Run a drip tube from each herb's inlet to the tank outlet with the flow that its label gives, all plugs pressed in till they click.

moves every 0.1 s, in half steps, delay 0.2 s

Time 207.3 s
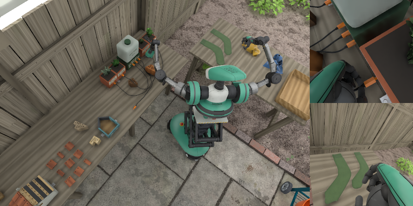C565 R725842557478597499494500600017t517524606i517570608m506543575r490540566l478539559e777845478 L518911577511587548558455568000t517463606i519447607m507456570r490460562l479460556e543873489

Lm500500497l500500498
L498498502m500500497r500499497l500499498
L494498504
L489498509m500499497l500499498
L483496513r499499499
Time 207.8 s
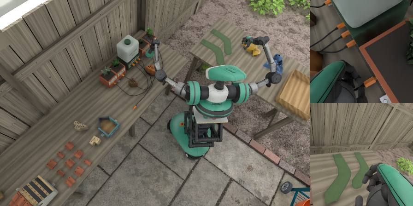C565 R725842557478597499494500600017t517524606i517570608m506543575r490540566l478539559e777845478 L518911577511587548558455568000t517463606i519447607m507456565r491459558l479460553e544873490

L477496516
L475498516
L475500516r500499499l500499499
hold
hold
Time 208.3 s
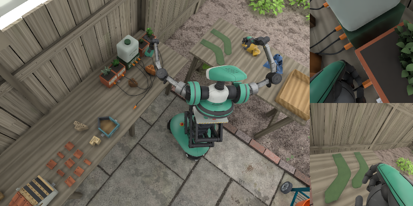C565 R725842557477597499494500600017t517524606i517570608m506543575r490540566l478539559e778845478 L516910579512587548558455568000t514463606i519447608m507455563r490458557l478459551e546872493

Li503515491r500499499
hold
L488498507t505489494i503512493m500500501r500499501l500500501
L500498498t504498498i501501497m500501505r500500503l501501503
L508498493t503509501i499489499m499499507r500502508l501503507
L508498493t502512501i498484500m500500506r500502505l501502507
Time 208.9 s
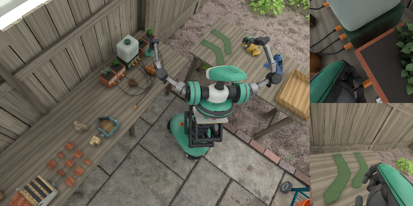C565 R725842557477597499494500600017t517524606i517570608m506543575r490540566l478539559e777845478 L516910578510587549558455568000t515463606i519446608m507456564r490457557l478458552e545872491

L509496491498504500500t501514502i498484501m500500503
L515490489498512500500t500508501i499492501m500500502r500500502l500501502
L523484484496522502500t500503500i500498500m500501504l500500502
L527476482496530504500t500500499r500500502e480490473
L531470482494536504500t500499499i500501500r500500502l500500501
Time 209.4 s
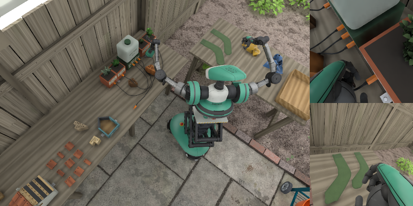C565 R725842558478597498494500600017t517524606i517570608m506543575r490540566l478539559e777845478 L519908576514588546564456563019t517476607i517430608m506456571r490459563l479461559e542873488

L533464482494538504500
L533464484496536504500
L531464486496536504500r500501501
L529464486496536506500
L529462484496538506500
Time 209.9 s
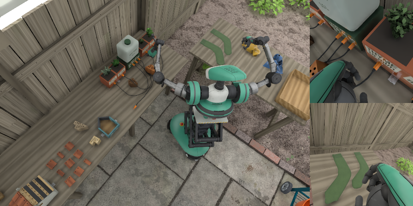C565 R725842558478597498494500600017t517524606i517570608m506543575r490540566l478539559e778845478 L528900571523590537583462540017t517476606i517430608m506457574r490459565l478461560e538870482

L529462484498538506500
L529460486498536506500
L531460486498536506500
L529462486498536506500
L529462486500536506500
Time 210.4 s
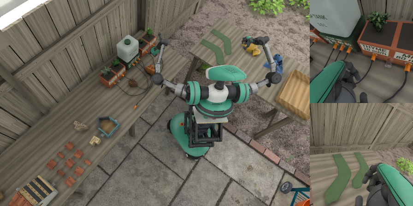C565 R725842557478597499494500600017t517524606i517570608m506543575r490540566l478539559e778845478 L536890566528592526594469511017t517475606i517430608m506457574r490460566l478461560e535868477

L529462486500536506500
L529460486500536506500
L529460486500536506500
L529462486502536506500
L529462486502538506500e495486488
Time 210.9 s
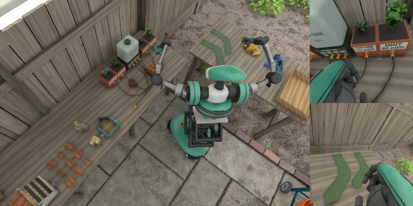C565 R725842557478597499494500600017t517524606i517570608m506543575r490540566l478539559e777845478 L544880562529594517594475479017t517475606i517430608m506457574r490460566l478461560e534865474

L531462488502538506500e495484488
L531460488502536506500
L529462486502536506500
L529460486504536506500
L529462486504536506500
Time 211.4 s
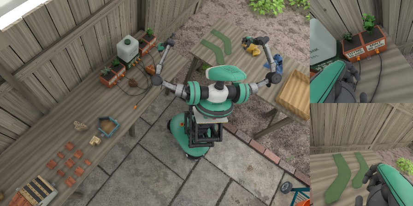C565 R725842558478597498494500600017t517524606i517570608m506543575r490540566l478539559e777845478 L552870558527596509583481448017t517475606i517430608m506457574r490460566l478461560e533862472

L531462486504536506500
L529462488506536504500
L529460488506538504500
L529462486506538504500
L531462486506536504500
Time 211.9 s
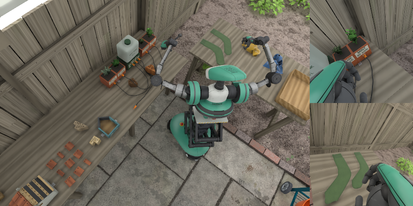C565 R725842558478597499494500600017t517524606i517570608m506543575r490540566l478539559e777845478 L559860554525597505562488422017t517475606i517430608m506457574r490460566l478461560e532861470

L531462486506536504500
L531460486506536502500
L531460486506536502500
L531460488506536502500
L527464488506534502500
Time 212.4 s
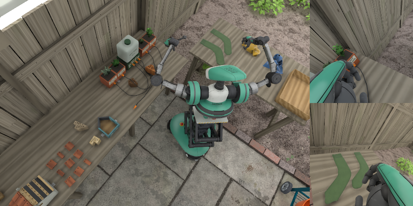C565 R725842557478597499494500600017t517524606i517570608m506543575r490540566l478539559e777845478 L568850550523597503533495406017t517475606i517430608m506457574r490460566l478461560e533859471

L523470488506530500500
L519476491504524500500
L514482493504518500500e502492504
L510488495502510500500e500490498
Le500498500
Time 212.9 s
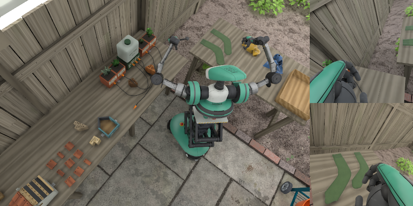C565 R725842557478597499494500600017t517524606i517570608m506543575r490540566l478539559e777845478 L573843548522597501508499400017t517475606i517430608m506457574r490460566l478461560e534858473

hold
hold
hold
B500502502
B500506510
B500513521
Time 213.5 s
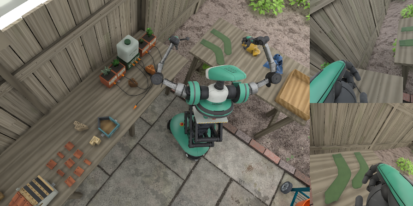C565 R725842557478597499494500600017t517524606i517570608m506543575r490540566l478539559e777845478 L574842547522597501507500400017t517475606i517430608m506457574r490460566l478461560e533857473

B500521533
B500528543
B499534552
B499539560
B499544567
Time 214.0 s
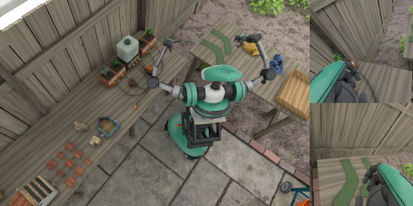C565 R700842563478597496483500599017t517524606i517570608m506543575r490540566l478539559e758845492 L551842537522597504518500402017t517475606i517430608m506457574r490460566l478461560e517857456

B498547574
B497550578
B497551580
B498552581
B498551581
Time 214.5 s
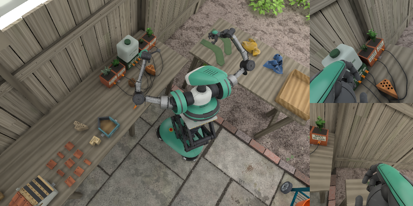C565 R638843566480597490458500591017t517524606i517570608m506543575r490540566l478539559e711845512 L501843501521597509543499410017t517475606i517430608m506457574r490460566l478461560e489857412

B498550579
B498548574
B498545569
B498540562
B499534554
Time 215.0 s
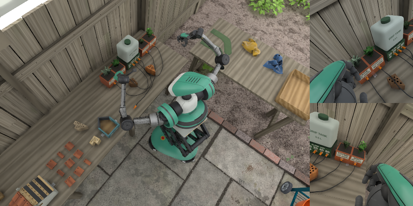C565 R573842549483597485434500575017t517524606i517570608m506543575r490540566l478539559e659845519 L460843449517597515567500426017t517475606i517430608m506457574r490460566l478461560e473857361

B500528544
B500522534
B500515524
B500508513
hold
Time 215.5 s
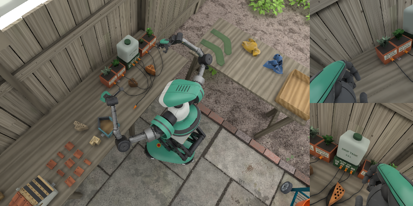C565 R537842531486598483422500563017t517524606i517570608m506543575r490540566l478539559e631845517 L443843413514597518578500438017t517475606i517430608m506457574r490460566l478461560e472857332

hold
hold
hold
hold
hold
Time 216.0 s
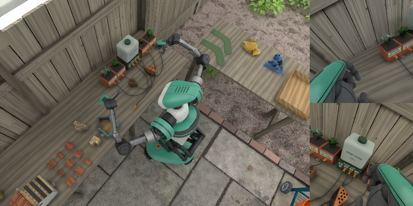C565 R536842530486597482421500562017t517524606i517570608m506543575r490540566l478539559e630845517 L443842410514597518579500439017t517475606i517430608m506457574r490460566l478461560e472857331

hold
R500502498
R493514482
R483528461500498500500
R474544440
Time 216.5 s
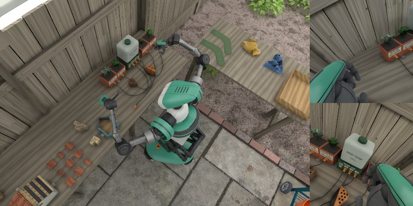C565 R535843529486597482422500562017t517524606i517570608m506543575r490540566l478539559e630846516 L443842410514597518579500439017t517475606i517430608m506457574r490460566l478461560e472857331

R469556426500498500500
R466564420500498500500
R464564420500496500500
R464562418
R464562418498498500500e476492506
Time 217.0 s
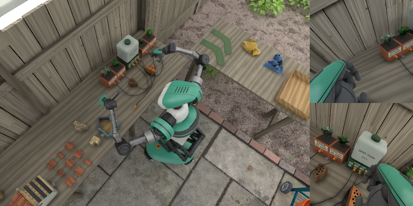C565 R527856512487598482420500560017t517524606i517570608m506543575r490540566l478539559e628847518 L443842410514597518579500439017t517475606i517430608m506457574r490460566l478461560e472857331

R464562420498498500500e470484504
R466562420500496500500e462488507
R466562418e448490508
R464562418498498502500e438488504
R462562420498498502500e432488503
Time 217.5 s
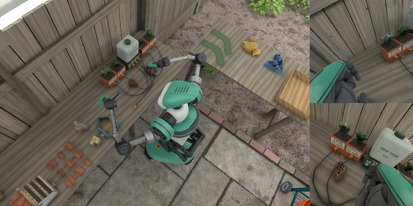C565 R517873491487598482419500558017t517524606i517570608m506543575r490540566l478539559e618845519 L443842410514597518579500439017t517475606i517430608m506457574r490460566l478461560e472857331

R464564420500496500500e424486499
R466562420500496500500
R466560418
R466562418498498500500
R464562418
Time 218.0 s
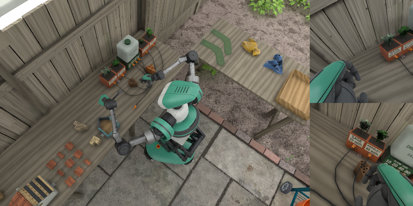C565 R507890470488597482417500556017t517524606i517570608m506543575r490540566l478539559e597841519 L443842410514597518579500439017t517475606i517430608m506457574r490460566l478461560e472857331

R464562420500498502500
R466562422500496502500
R471556430e417514464
R476548442e431512465
R481536459
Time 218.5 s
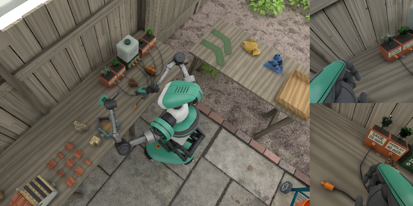C565 R497907449488597481416500554017t517524606i517570608m506543575r490540566l478539559e571844511 L443842410514597518579500439017t517475606i517430608m506457574r490460566l478461560e472857331

R488524473500498500500
R495512486
hold
R500500500
hold
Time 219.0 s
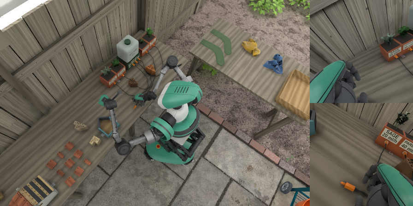C565 R493914441488598481415500553017t517524606i517570608m506543575r490540566l478539559e563847507 L443842410514597518579500439017t517475606i517430608m506457574r490460566l478461560e471857331

R500502498
R491512487498500500500
R482522477498498500500
R482528479
R489526487
R496518494
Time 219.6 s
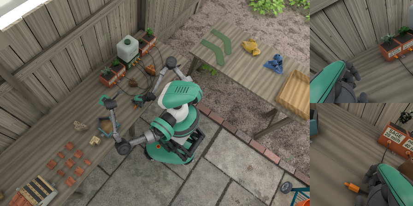C565 R490917438488597480415500552017t517524606i517570608m506543575r490540566l478539559e559849505 L443842410514597518579500439017t517475606i517430608m506457574r490460566l478461560e471857331

R500510498
hold
hold
hold
R500500500t500504500i500495500
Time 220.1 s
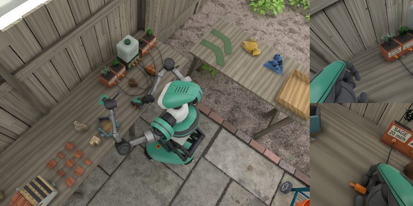C565 R489921436488597480415500552017t517524606i517570608m506543575r490540566l478539559e558851504 L443842410514597518579500439017t517475606i517430608m506457574r490460566l478461560e471857331

R500498500
hold
Rt500503500i500495500
Ri500495500
R502498500t500502500
Rt500502500i500495500
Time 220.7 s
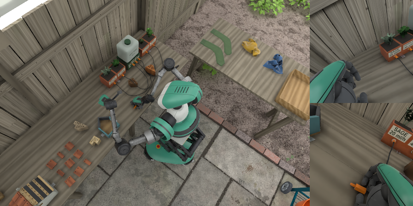C565 R489921437488597480415500552008t517529606i518562608m506543575r490540566l478539559e558851504 L443842410514597518579500439017t517475606i517430608m506457574r490460566l478461560e471857331

Rt500503500i500495500
Rt500504500i500495500
Rt500501500i500499500
Rt501510494i502490493m500500498r500500499l501500499
R500498498t503521487i505480485m500500497r500500497l501500497
R500494498t504528480i506475478m500500497
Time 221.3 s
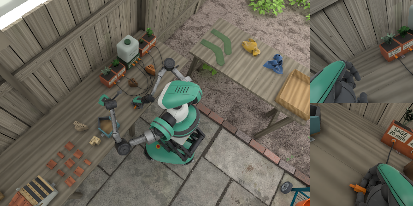C565 R490921437488597480415500552004t517532607i518558609m507543575r490540566l478539559e558850504 L443842410514597518579500439017t517475606i517430608m506457574r490460566l478461560e471857331

R500488500t504526482i506476480m500500497r500500497
R505474508t504527481i507474479m500500497r500500497l501500498
R509460515t504527482m500500497l501501498
R514454521m500500497r500500497l500501498
R514454521i507473478m500500497r500500497l500500498
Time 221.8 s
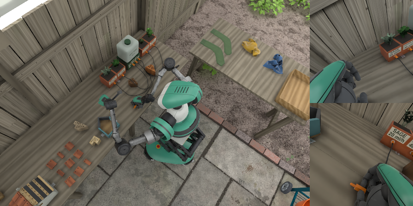C565 R490917437488597480415500552000t518535605i518558608m507543570r490540562l479539556e560848505 L443842410514597518579500439017t517475606i517430608m506457574r490460566l478461560e471857331

R509470515
Rt504526480i507473477m500500497r500501497l500501498
hold
hold
Rt503526481m500501498r499501499l500501499
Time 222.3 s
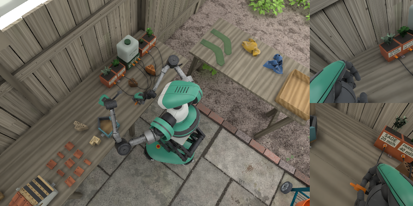C565 R492909441488597480415500552000t518536606i518558608m507544566r490540558l479540553e565845508 L443842410514597518579500439017t517475606i517430608m506457574r490460566l478461560e471857331

R500498500
R500484506500508500500
R501468514500516500500m500501499r500502499l500500499
R500458526502526502500
R501456536502532502500
R501462546502534500500
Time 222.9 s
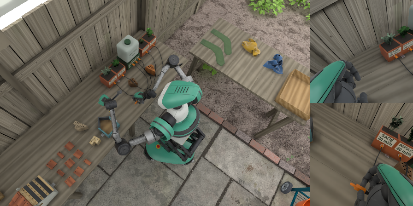C565 R492905443486597481419500559001t518536606i518558608m507545563r490542556l478542551e566842507 L443842410514597518579500439017t517475606i517430608m506457574r490460566l478461560e471857331

R500470554502536500500
R498478560502536500500e516480503
R498484562502536500500e514484503
R499486566504536502500
R501492568504536500500
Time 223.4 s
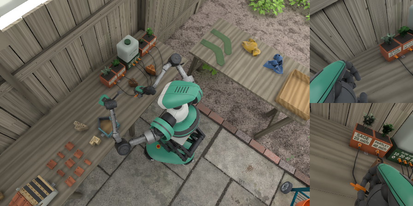C565 R492897457481597488442498582001t518536606i518558608m507545563r490543556l478542551e569838508 L443842410514597518579500439017t517475606i517430608m506457574r490460566l478461560e472857331

R499496570502534500500
R499498572502534500500
R499498572502536500500
R499498572502536500500
R499500572504536500500
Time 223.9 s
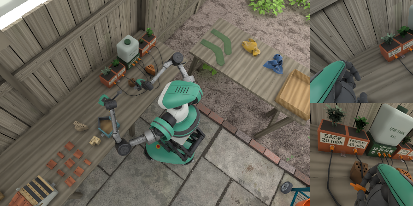C565 R492895476478597497471497596001t518536606i518558608m507545563r490543556l478542551e573838510 L443842410514597518579500439017t517475606i517430608m506457574r490460566l478461560e472857331

R497502572504536500500
R497502570502534500500
R499502570502534500500
R499504568502536500500t503525482i507472475
R499508566502536498500
